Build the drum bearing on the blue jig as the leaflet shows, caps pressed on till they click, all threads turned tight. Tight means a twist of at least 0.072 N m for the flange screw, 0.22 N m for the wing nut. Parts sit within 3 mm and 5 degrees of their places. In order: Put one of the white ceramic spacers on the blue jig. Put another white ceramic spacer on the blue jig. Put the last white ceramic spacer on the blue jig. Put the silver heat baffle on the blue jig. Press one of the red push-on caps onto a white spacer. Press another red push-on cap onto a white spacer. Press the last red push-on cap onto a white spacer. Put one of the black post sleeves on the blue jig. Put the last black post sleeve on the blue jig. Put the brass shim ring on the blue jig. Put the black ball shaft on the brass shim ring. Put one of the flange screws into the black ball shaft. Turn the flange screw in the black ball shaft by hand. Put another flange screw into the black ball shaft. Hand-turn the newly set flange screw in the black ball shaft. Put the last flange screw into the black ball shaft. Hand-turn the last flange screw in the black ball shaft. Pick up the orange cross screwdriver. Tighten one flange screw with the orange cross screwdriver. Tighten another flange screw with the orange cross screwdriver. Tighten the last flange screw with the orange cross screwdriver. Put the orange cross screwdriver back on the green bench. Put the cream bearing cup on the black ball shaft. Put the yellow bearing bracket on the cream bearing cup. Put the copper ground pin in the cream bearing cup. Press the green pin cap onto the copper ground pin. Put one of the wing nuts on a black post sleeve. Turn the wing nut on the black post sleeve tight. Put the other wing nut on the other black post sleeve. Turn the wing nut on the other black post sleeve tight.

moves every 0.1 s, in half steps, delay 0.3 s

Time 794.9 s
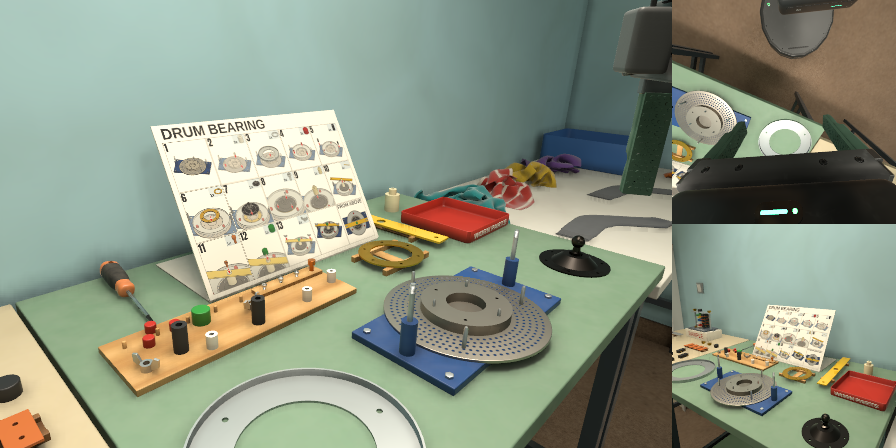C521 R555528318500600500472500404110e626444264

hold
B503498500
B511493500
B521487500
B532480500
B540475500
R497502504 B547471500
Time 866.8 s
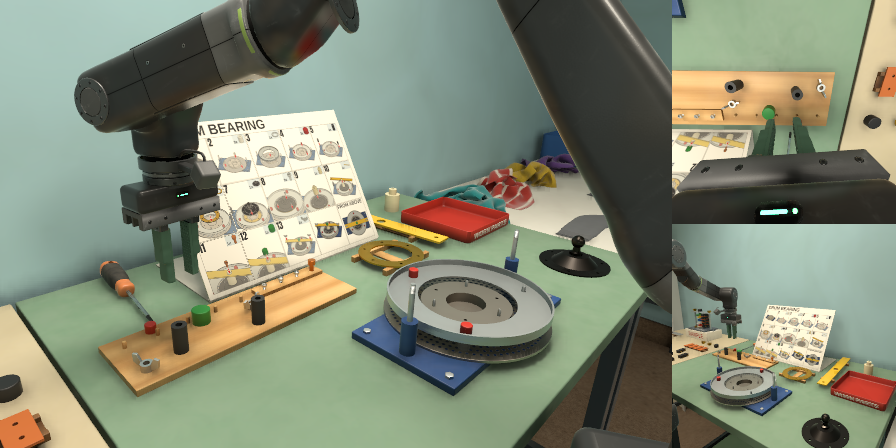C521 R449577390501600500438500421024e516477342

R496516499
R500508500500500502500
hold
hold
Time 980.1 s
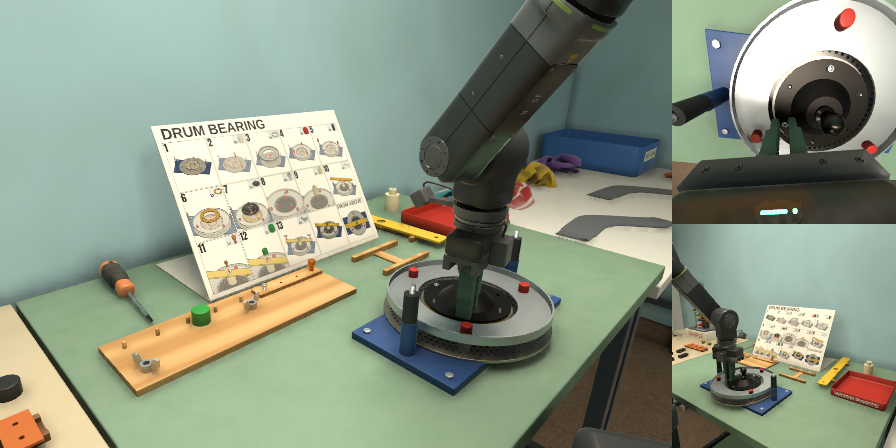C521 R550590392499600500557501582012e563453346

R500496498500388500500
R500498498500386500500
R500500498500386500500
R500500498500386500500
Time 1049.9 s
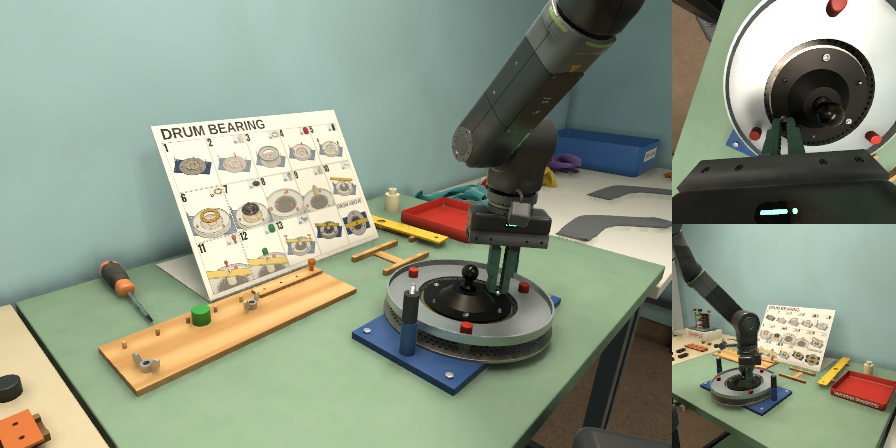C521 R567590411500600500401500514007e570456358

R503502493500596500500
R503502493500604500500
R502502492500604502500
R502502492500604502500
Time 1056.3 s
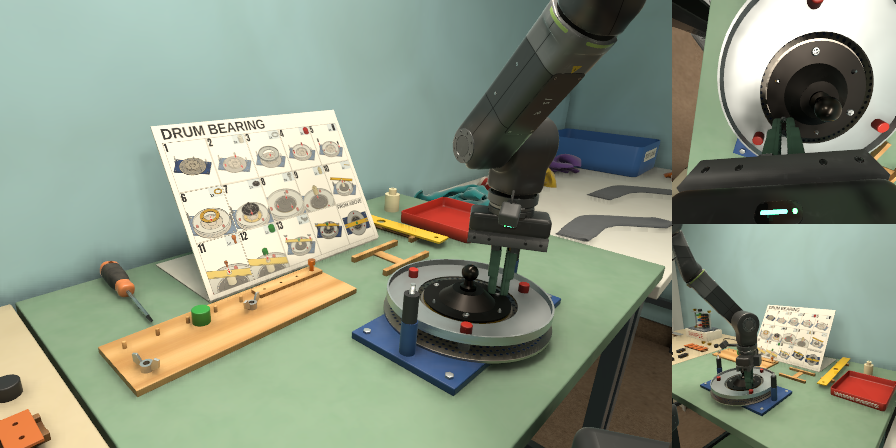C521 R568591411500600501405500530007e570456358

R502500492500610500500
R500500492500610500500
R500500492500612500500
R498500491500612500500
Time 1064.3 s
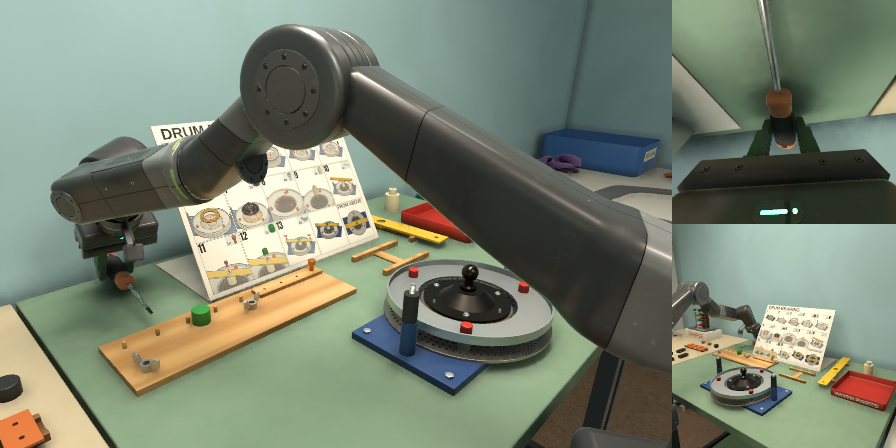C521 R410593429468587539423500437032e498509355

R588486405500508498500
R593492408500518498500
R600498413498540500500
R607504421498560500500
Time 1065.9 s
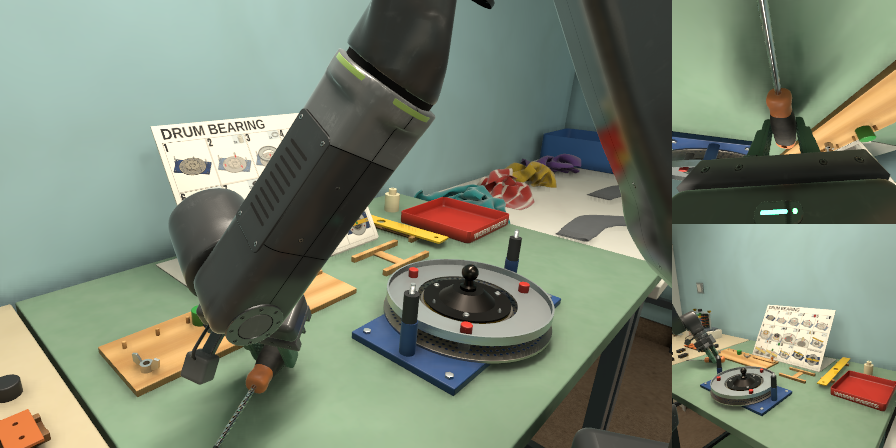C521 R485596372515586548405500530032e520468324

hold
R502498500
hold
hold
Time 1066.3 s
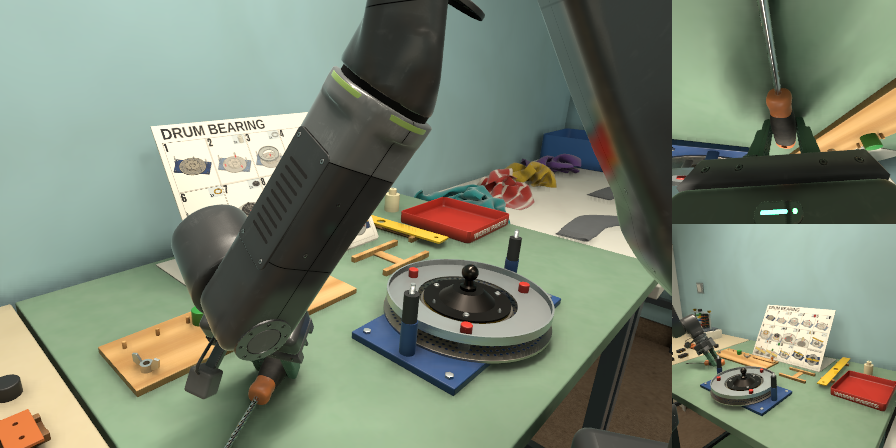C521 R486599372515587548405500530032e519469324

hold
R502500502
hold
R500498500
hold
R502498498
R502500498500500500515
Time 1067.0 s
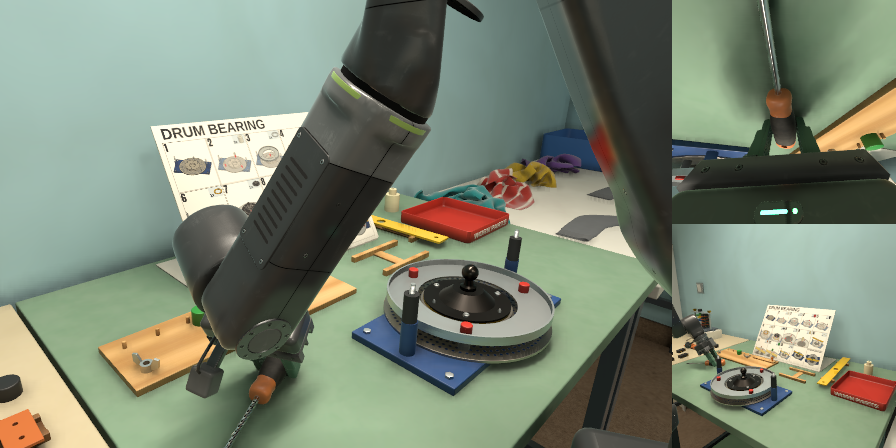C521 R486599372515587548405500530032e519470325

hold
R502498500
hold
hold
hold
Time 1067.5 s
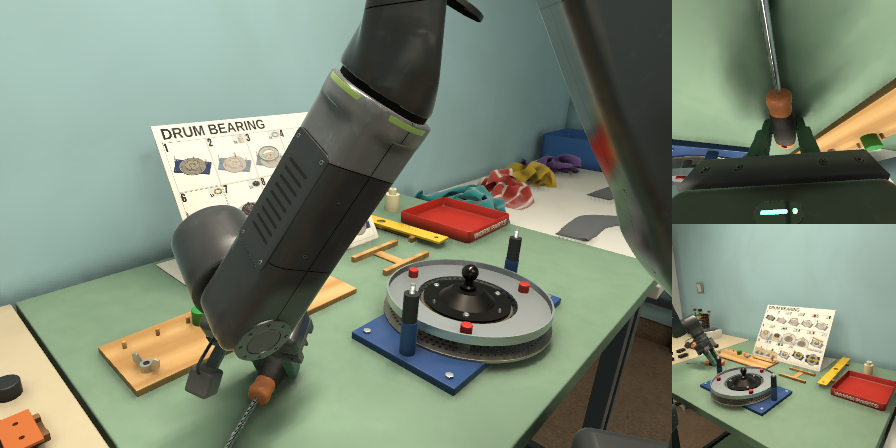C521 R486599372515587548405500530043e519470325

R502498500495500503500
R500496500485500505500
R502496500474502507500
R504494501468502510500
R504492501461500513500
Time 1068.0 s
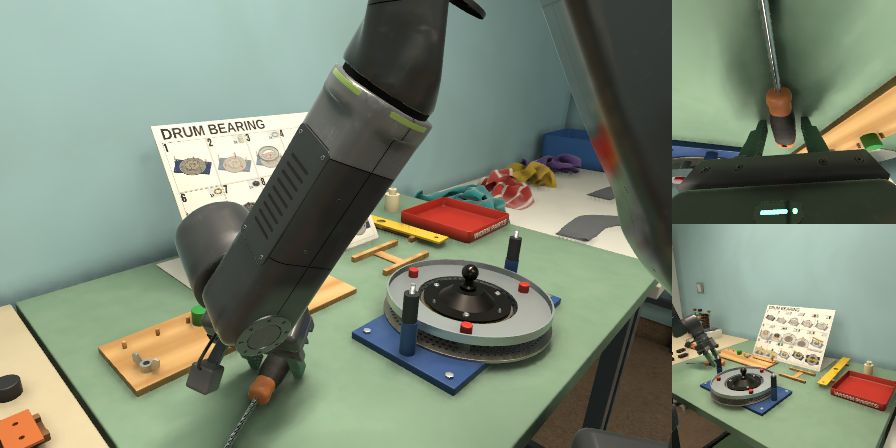C521 R486599372514588545405500530047e519469325

R502492500455500514500
R500492500450500515500
R500490498448500516500
R502490498446500518500
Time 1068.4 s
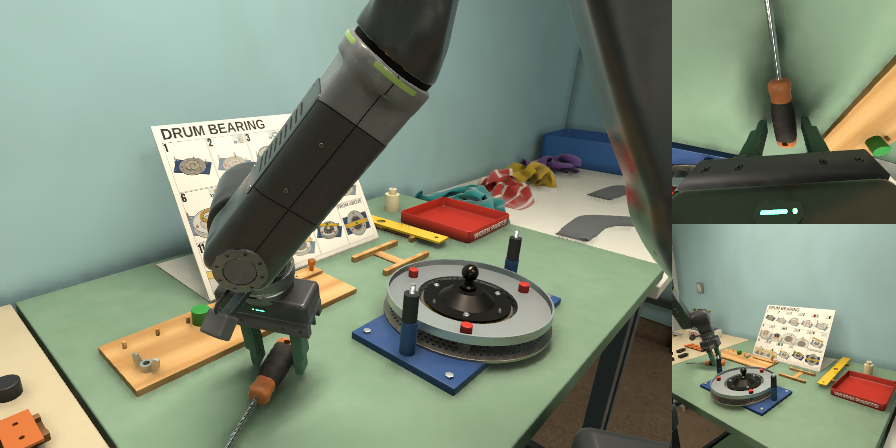C521 R486598373506598520405500531047e525465330

R502492498444500518500
R502492498444500516500
R502494498448498516500
R502494500452498515500
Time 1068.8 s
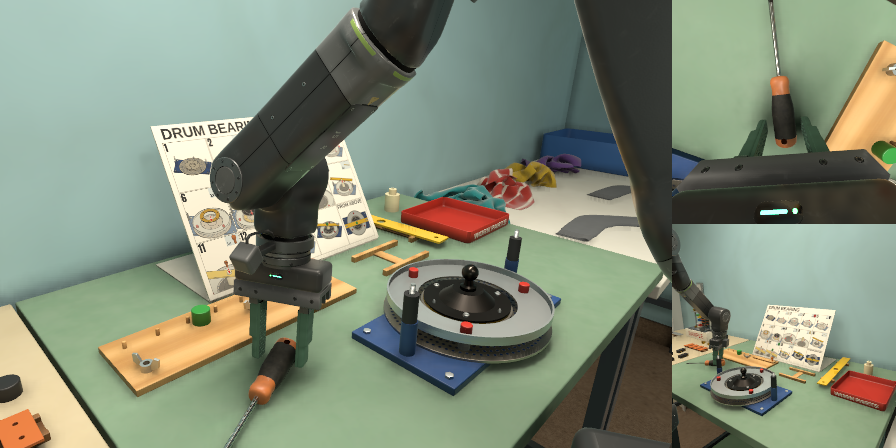C521 R486596373494598481405500531047e530465341

R502494500455500514500
R504496499461500511500
R504498499470500508500
R502498498480500506500
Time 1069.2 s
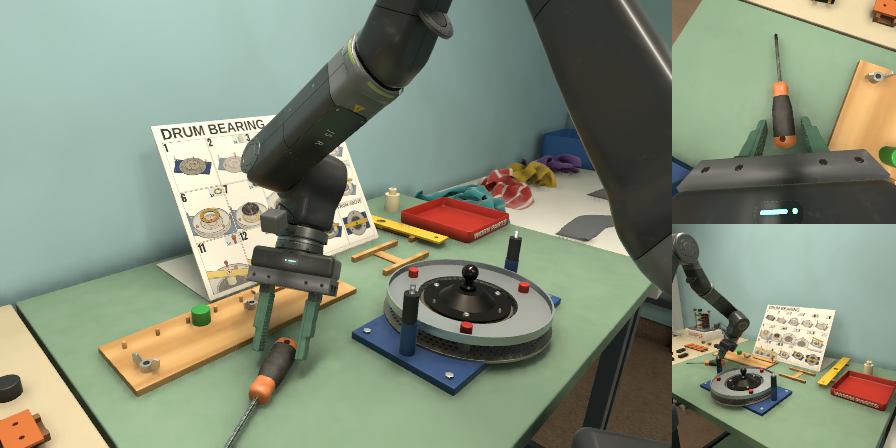C521 R486595373483583447405500530047e531471356

R502498498491500502500
hold
hold
hold
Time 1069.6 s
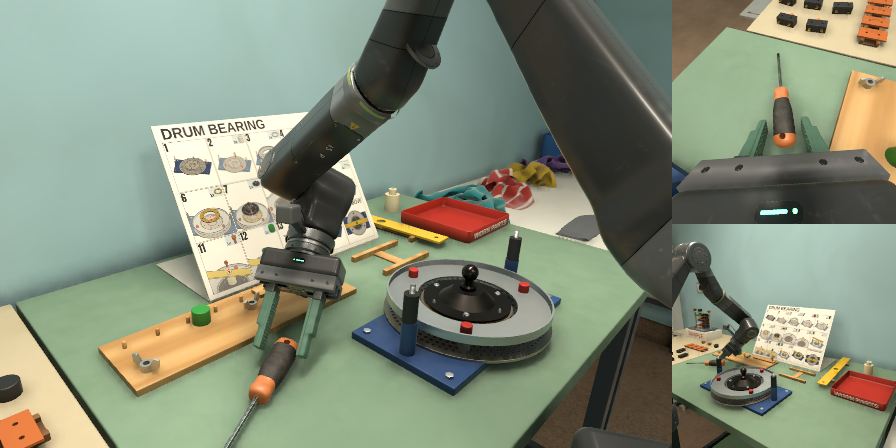C521 R486594374478570432405500530047e530478366

hold
R500498498
R501498496
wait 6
R501512496500498500500
R501524496500496500500
R500520498
R500510498500500500460
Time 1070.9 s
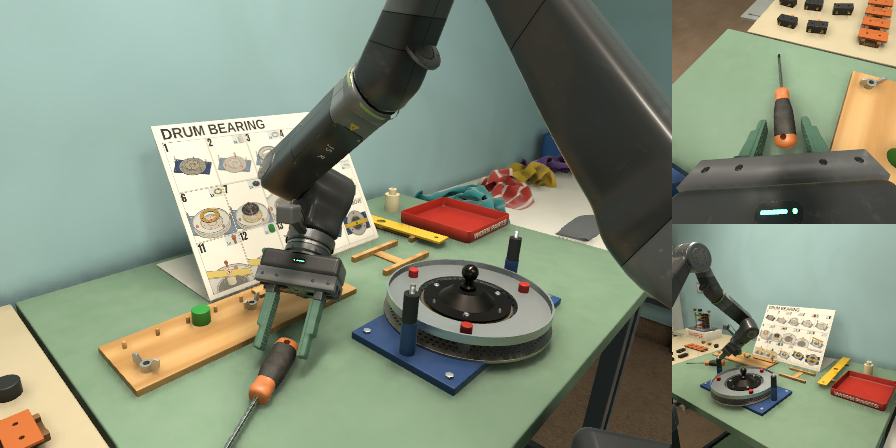C521 R486594373478570432405500530047e530478366

R502502498500500500460
R502500498500500500460
hold
hold
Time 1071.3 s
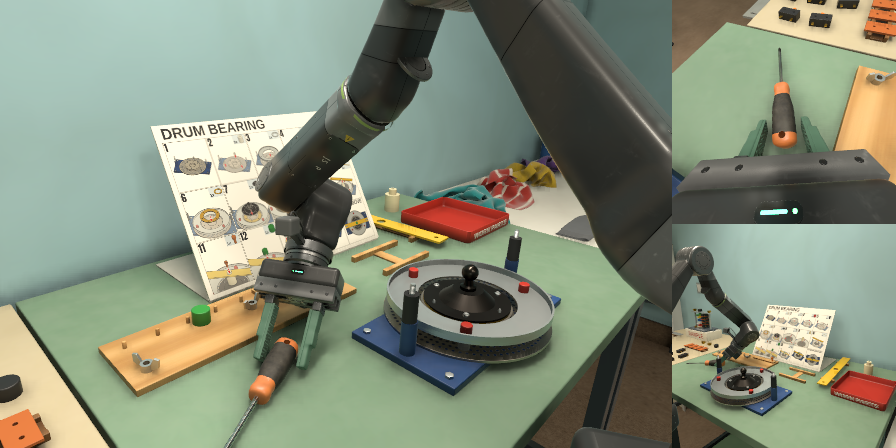C521 R486598373480569431404500529047e528481368

R501498496502500500467
R500492498
R506468503504498499500
R516436513511496498500
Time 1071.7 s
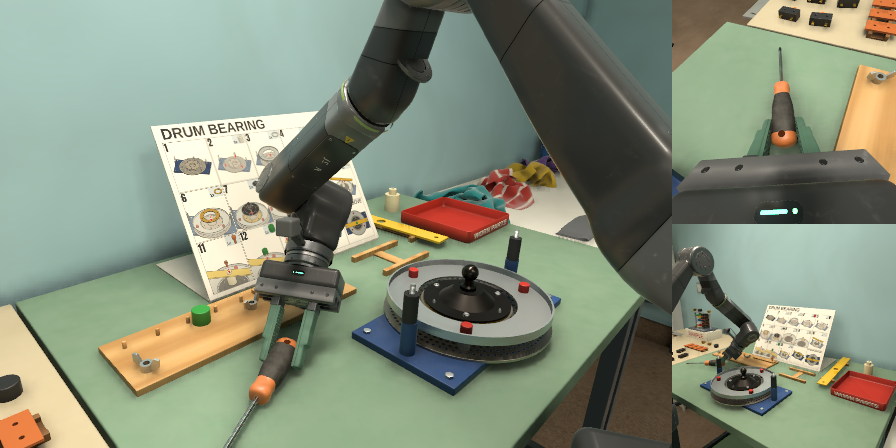C521 R486599373480569431404500529032e528481368

R533402529523492494500
R551380544534490490500
R558374548543488490500
R562380547547486491500
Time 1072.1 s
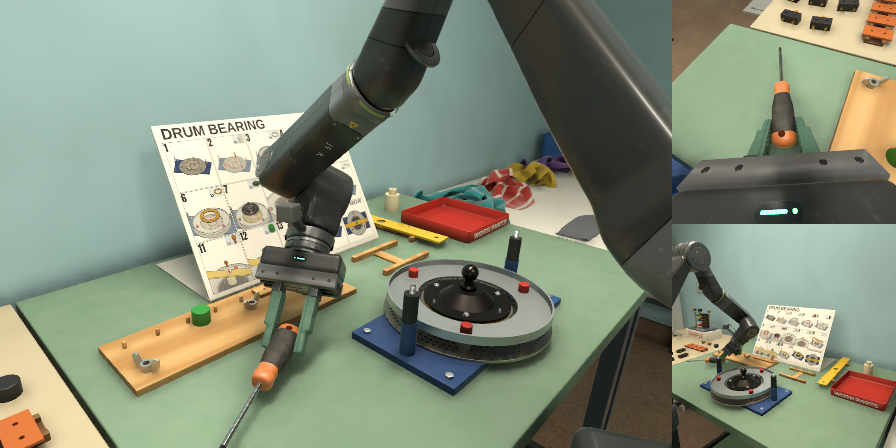C521 R487592375481573434404500527032e532476364

R565390543549484491500
R566398537551484491500
R570406530552486492500
R573412524552486494500
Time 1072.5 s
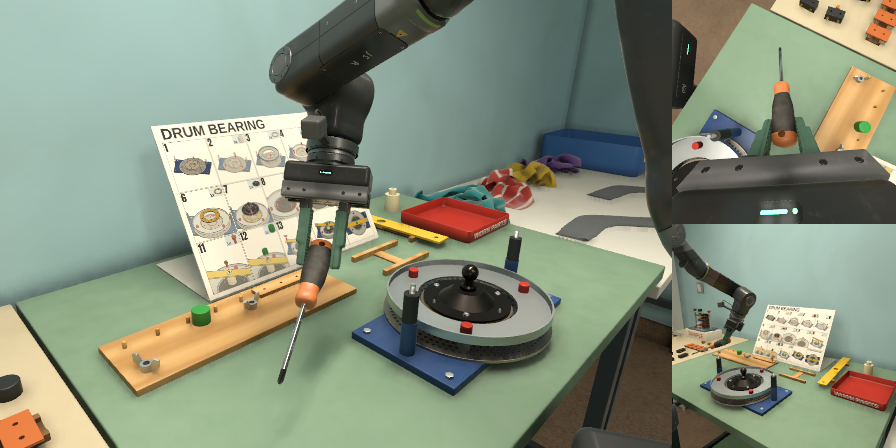C521 R499566385491590458402499519032e548458348

R576424517554484496500
R579436511554484496500
R582450508555484498500
R587466504555484500500
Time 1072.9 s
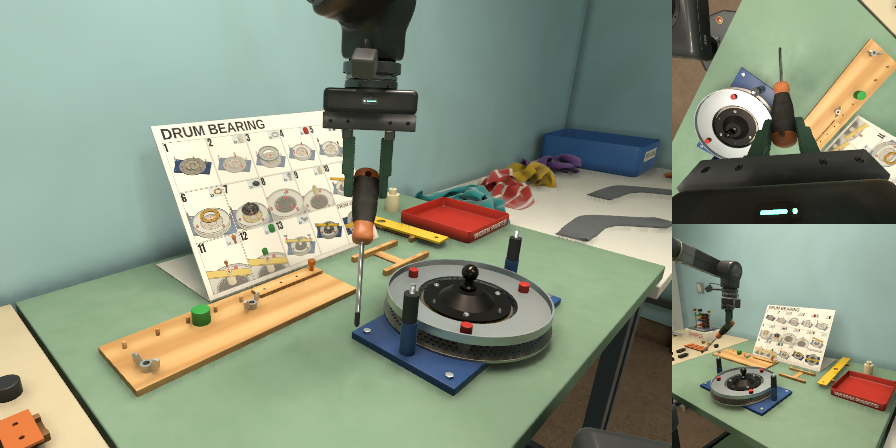C521 R514545392499600495400499507032e567447329

R591486501553484502500
R590506499550486504500
R576532498542488504500
R558552497532490504500
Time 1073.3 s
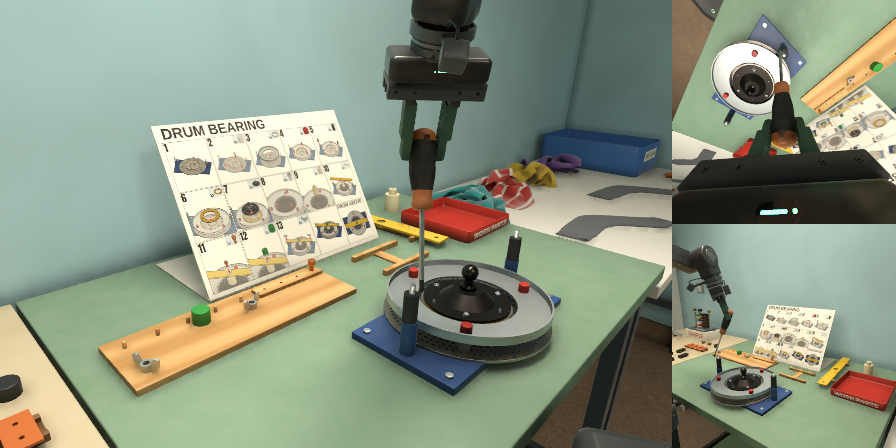C521 R532534394498594535400500495032e589444310

R531554498518494501500
R511544496
R502532498502500500500
R500520498
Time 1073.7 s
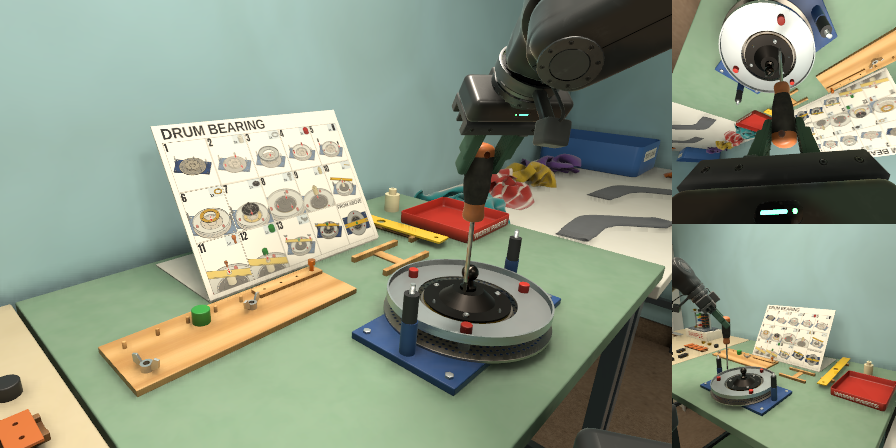C521 R549540394491578562401500486032e602446298

hold
hold
hold
hold
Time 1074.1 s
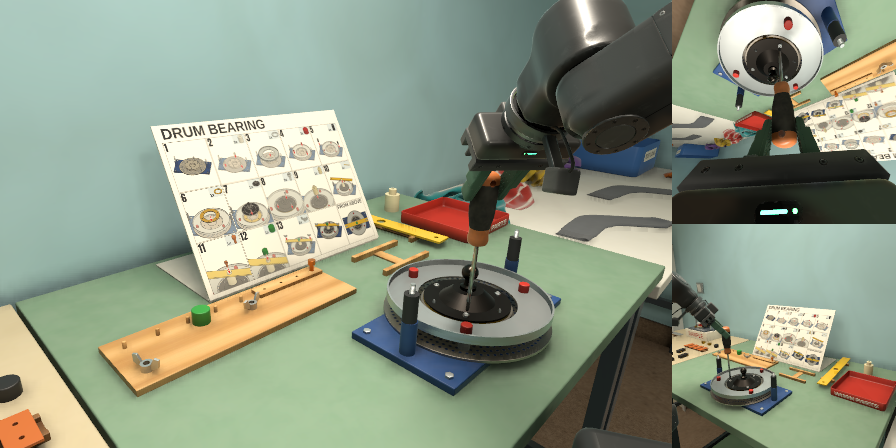C521 R551547394490576565401500485032e598445300

R498500500
R498500502
hold
hold
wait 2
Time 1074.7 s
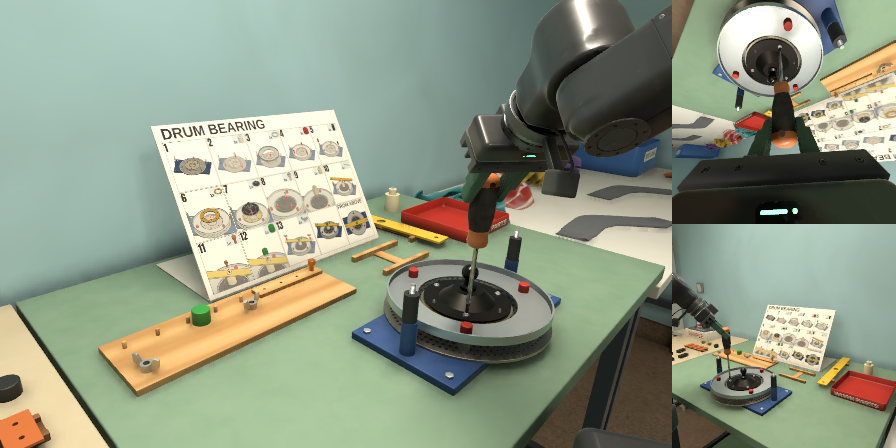C521 R550547394490576564401500485032e598445300

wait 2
R498500502
R497502504498500498500
R498504502
R498504500
R500506498
R500506500500504500500
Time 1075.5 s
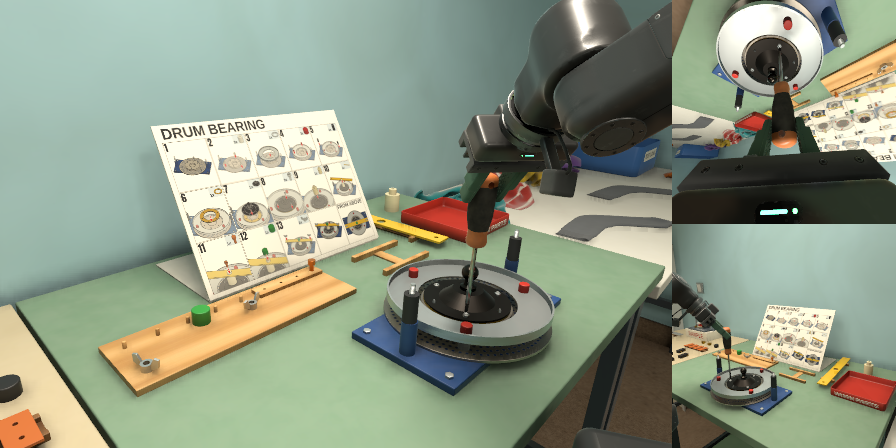C521 R550547394491576564401500485032e597445301

R502504500502522500500
R502504500500542500500
R502504500500558500500
R504504501500568500500
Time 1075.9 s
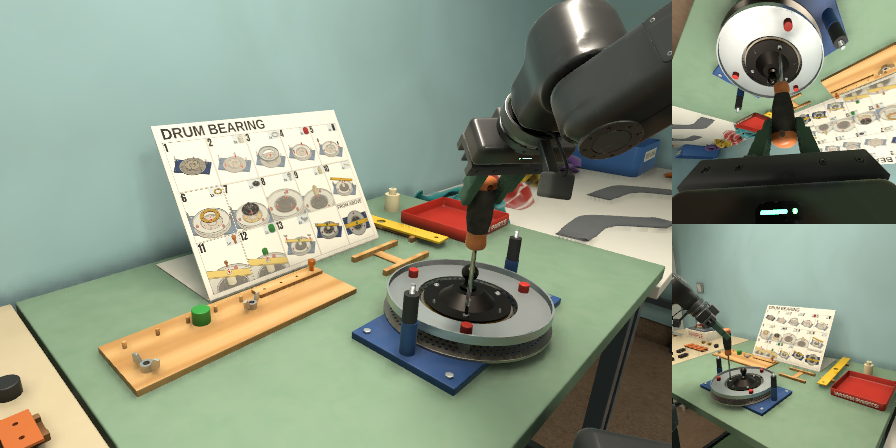C521 R550548394492576564401501486032e596445302

R504504501500572500500
R504502499500574500500
R504502499500574500500
R505502497502574500500
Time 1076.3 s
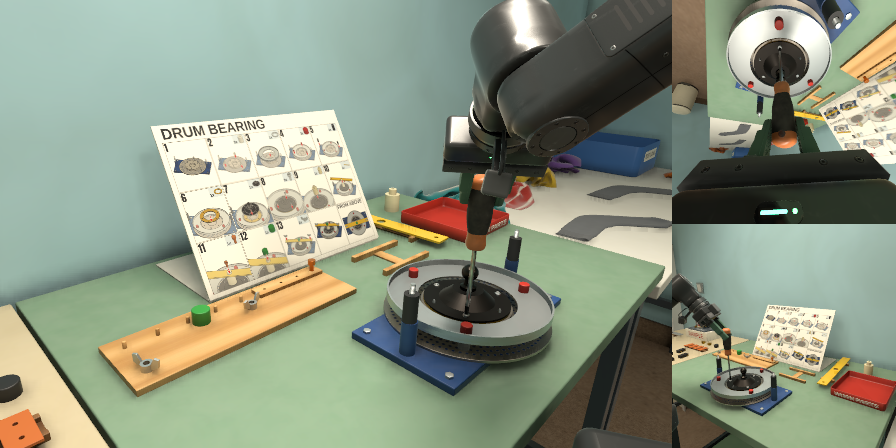C521 R551548394518576562404501526032e589444310

R505502497502574500500
R505502495502574500500
R505502495502576498500
R505502495502576498500
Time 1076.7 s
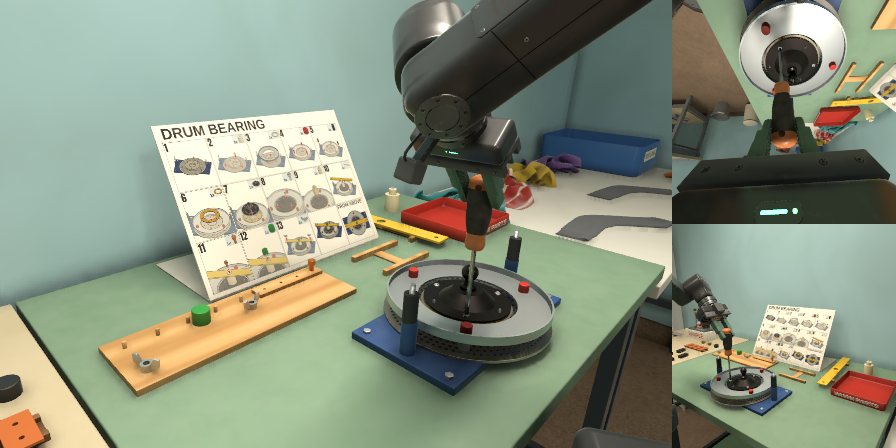C521 R551548394548577543432502573032e574445320

R503502494502576498500
R503502494502576498500
R503502494502578498500
R503502493502572498500
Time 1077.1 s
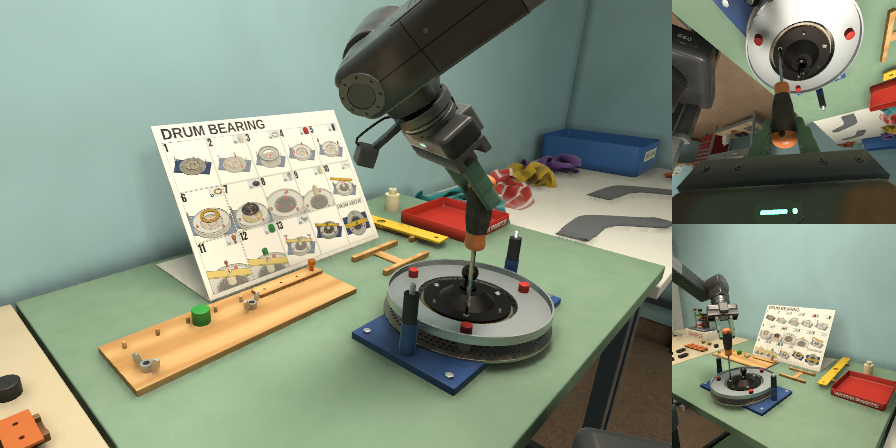C521 R552548393563577512479502598032e563449331

R503502494502546498500
R503502496502520498500
hold
hold
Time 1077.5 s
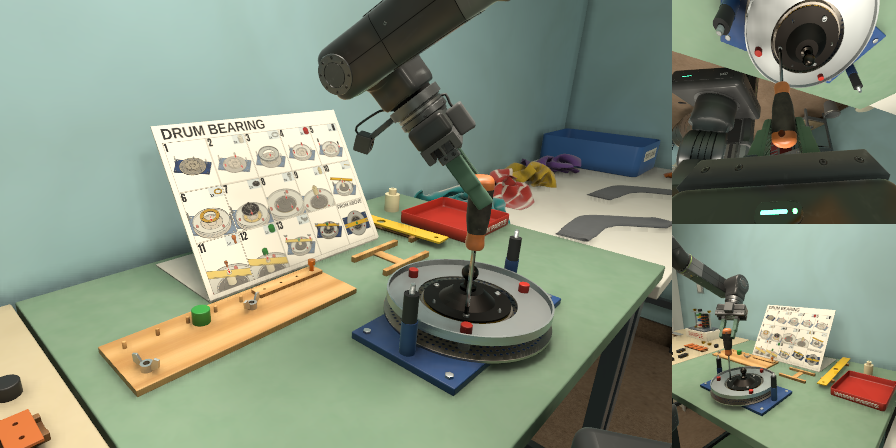C521 R552548393561576479531502595032e558452341

R502498498502496498500
R504494499502484498500
R511478506502470500500
R517466516500454500500
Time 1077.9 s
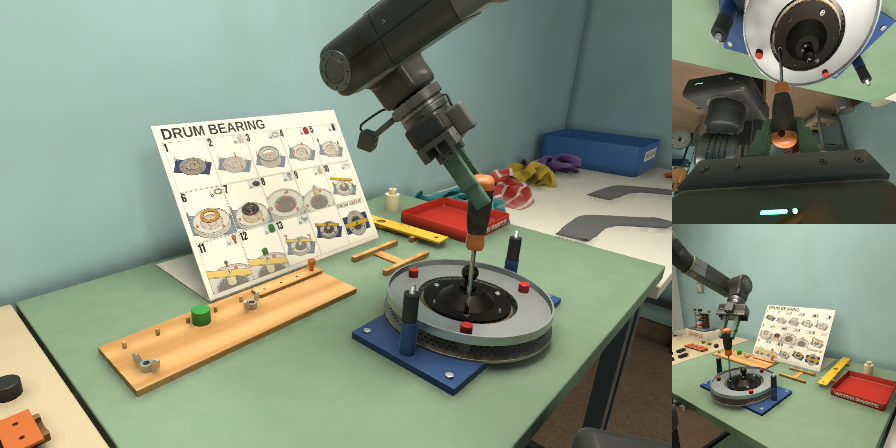C521 R552548392560576475537501593032e557453342

R524468523500430498500
R530474532502408500500
R532482535500398500500
R534488537500394500500
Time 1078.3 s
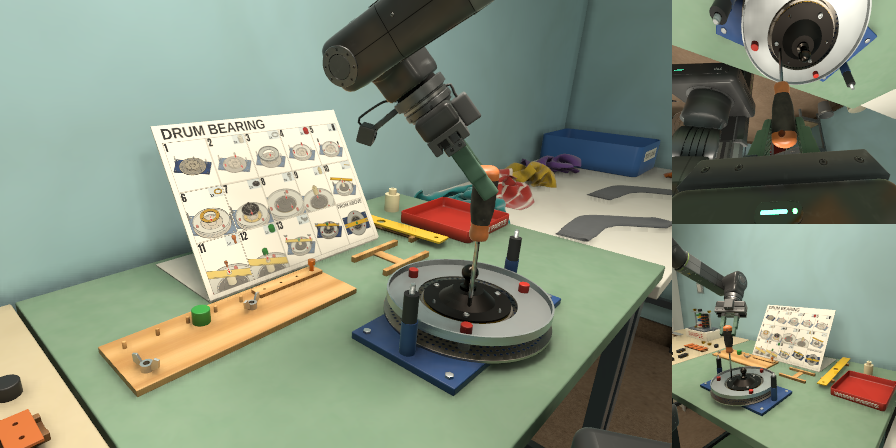C521 R554545394563577489516501599032e561450337

R531496539500392500500
R530500534500394500500
R525506531500402500500
R521512527502414500500
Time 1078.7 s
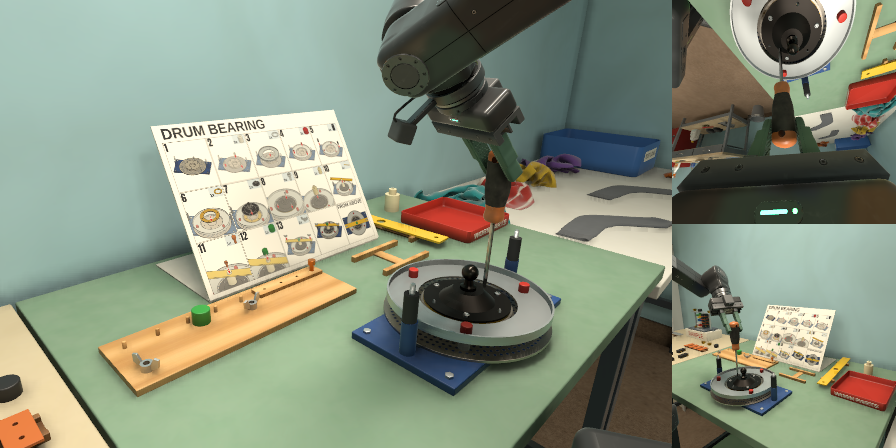C521 R560541402555576535446501584032e575445322

R515520517502438500500
R509524508500464500500
R501520504500482500500
R500516502
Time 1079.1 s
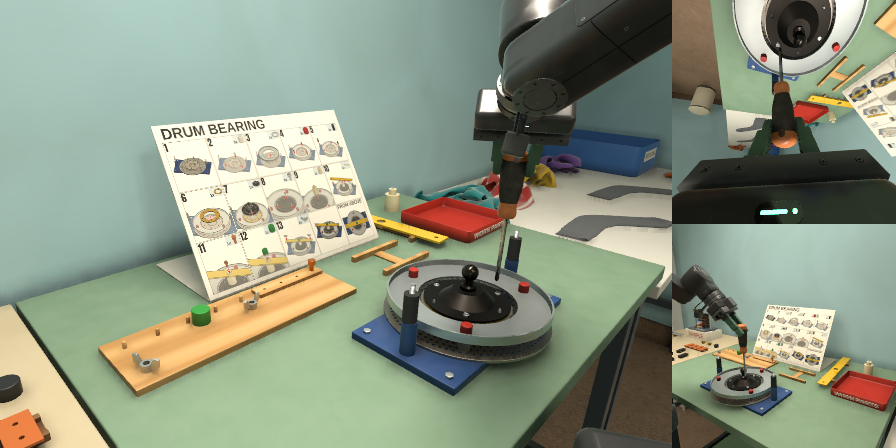C521 R566542410518576562403501526032e589444308

hold
hold
hold
hold
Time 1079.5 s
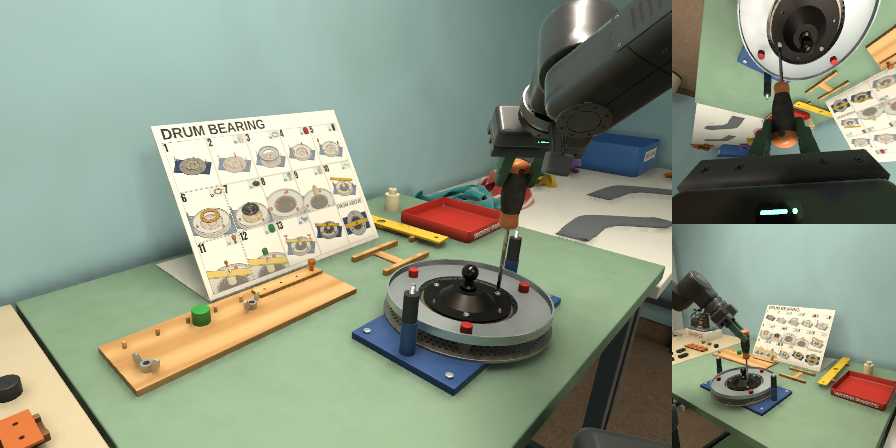C521 R567547411506576565400501508032e589444308

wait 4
R500500498
R499502496
R499502496
R498504498
R500506500
R500506500498504500500
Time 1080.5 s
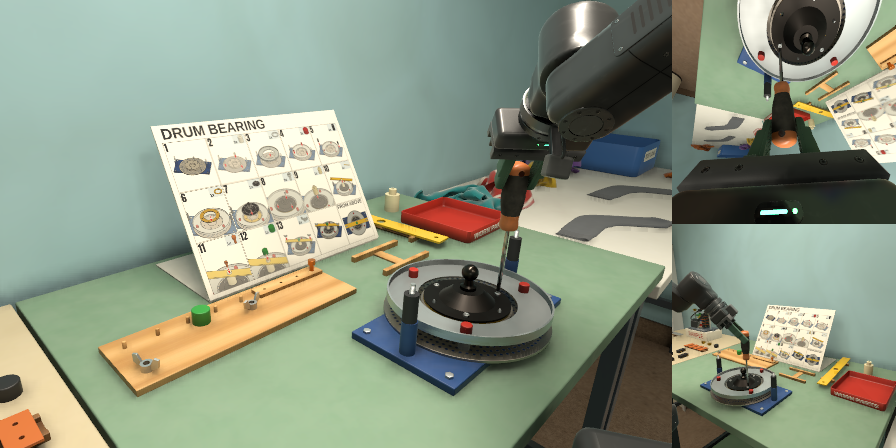C521 R567547411506576565400501509032e589444309

R502504500500522500500
R502504498500542500500
R502504498500558500500
R504504501500568500500
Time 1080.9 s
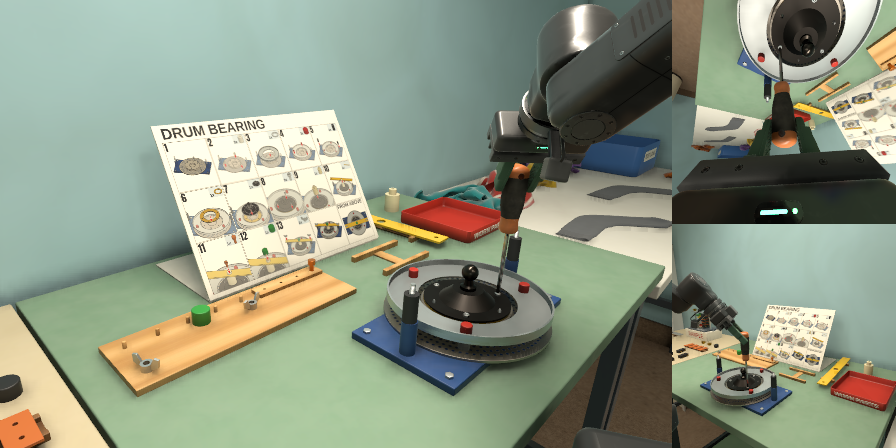C521 R567548411507576564400501510032e588444309

R504504499500574500500
R504502499500574500500
R503502496500572500500
R503502494502574500500
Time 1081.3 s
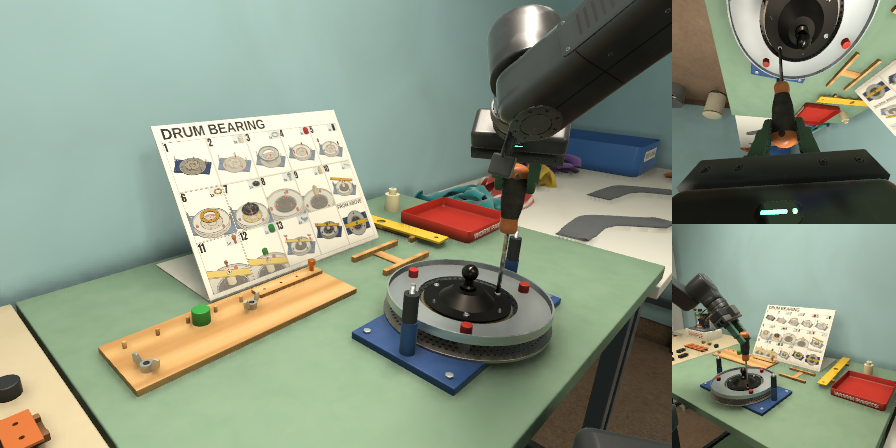C521 R568548410532576556413501548032e582444318

R505502495502574500500
R505502495502574500500
R503502494502576498500
R503502494502576498500
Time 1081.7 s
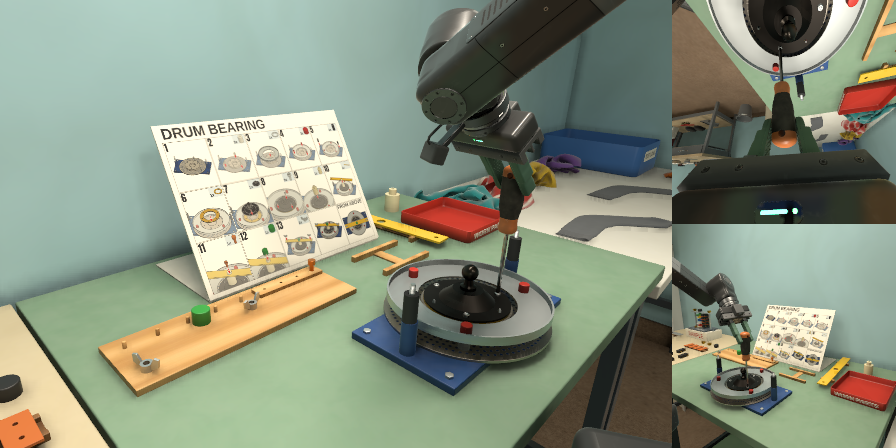C521 R568548410556577531451502587032e571447330

R503502494502576498500
R502502492502576498500
R502502492502578498500
R501502494502574498500
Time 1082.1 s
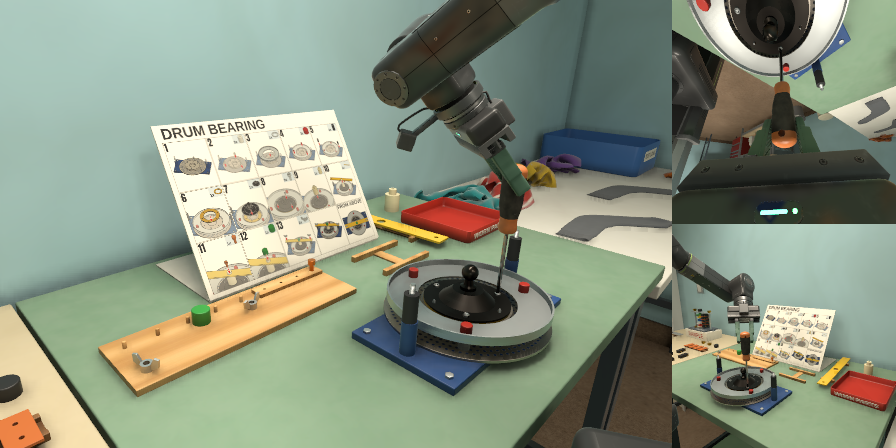C521 R569548409564577497503502600032e564451343

R501502496500548498500
hold
hold
hold
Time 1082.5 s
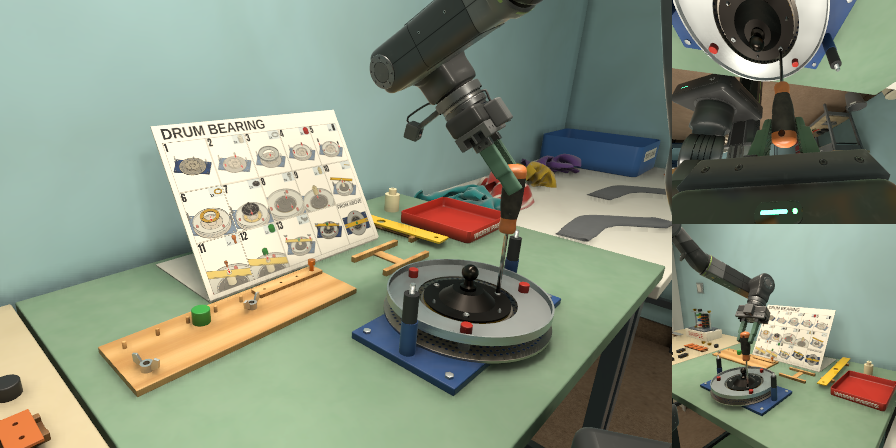C521 R568548409553577465553502585032e562456354

R505498497500496498500
R502492498502484498500
R498480500502470498500
R489468504500458500500
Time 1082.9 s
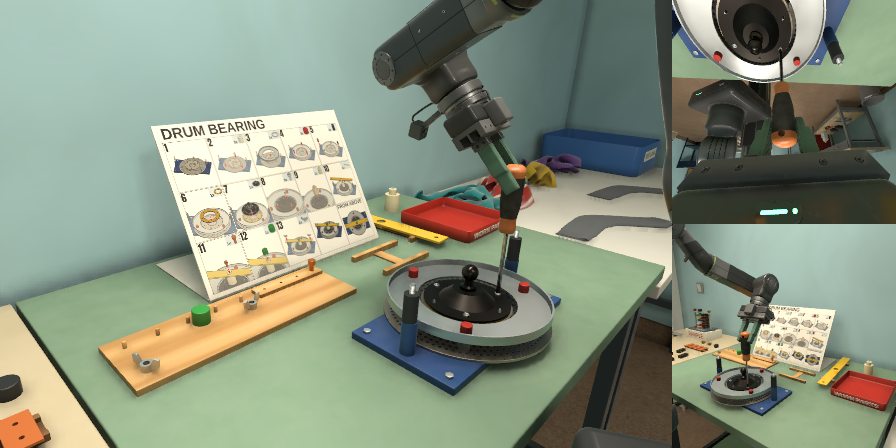C521 R568548408551577462558501581032e562457356

R476470508500434500500
R467476512500412500500
R463482513500404500500
R462488515500402500500
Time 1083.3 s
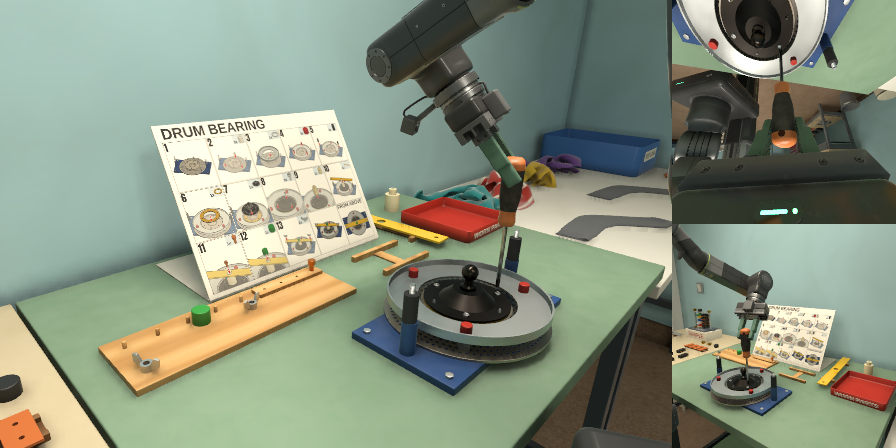C521 R567545409558577473540501591032e562454350

R462494515500400500500
R461496513500400502500
R459498512500400502500
R459504512500402502500
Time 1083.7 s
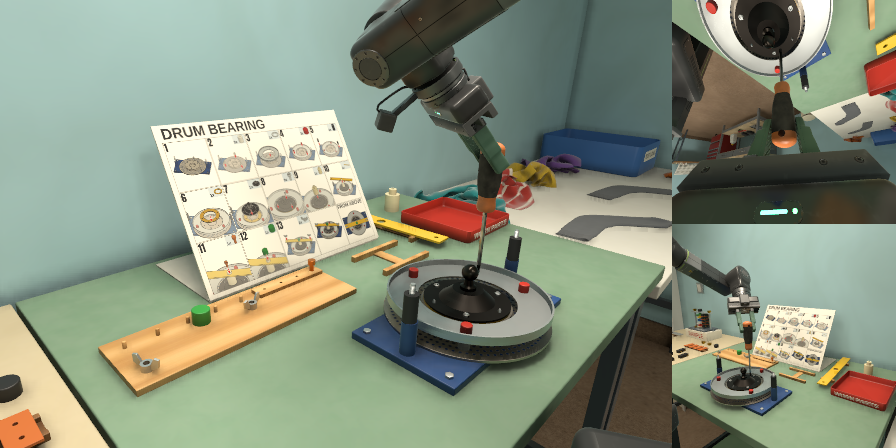C521 R559541413562576517472501596032e565449336

R462510509500412502500
R468514508500424502500
R479518504500446502500
R487522502502470502500
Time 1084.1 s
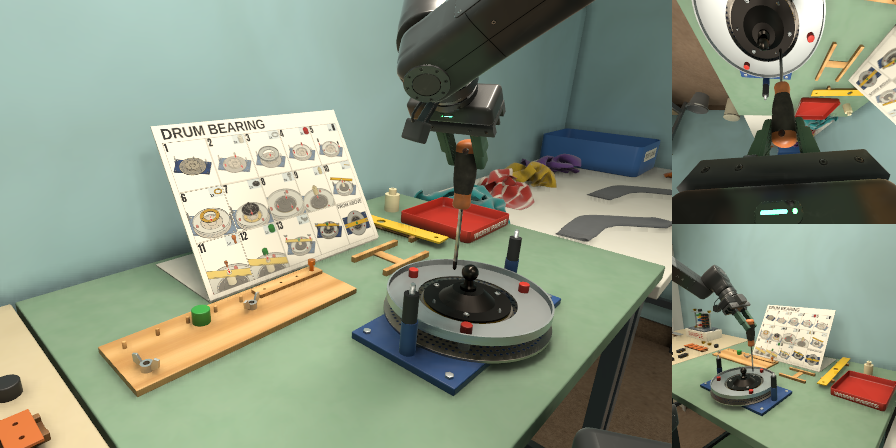C521 R550541416533577555414502550032e575445323

R494518501502488500500
R500514500
R502508500
hold
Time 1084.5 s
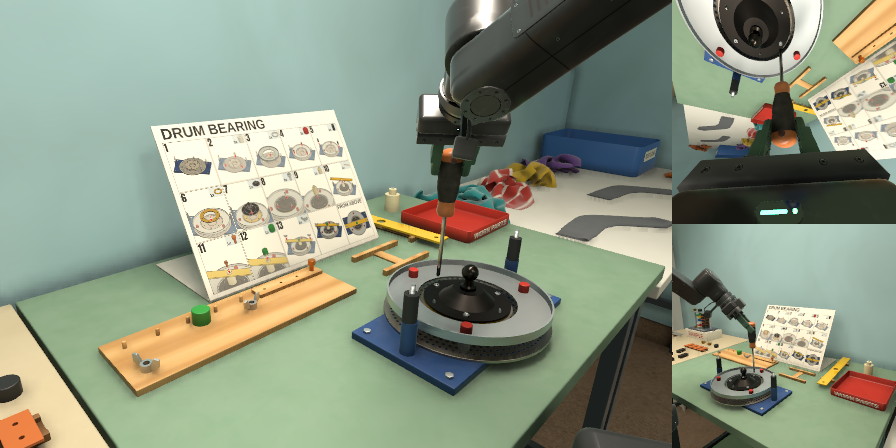C521 R545545417507576564401501510032e580444320

hold
R500498498
hold
hold
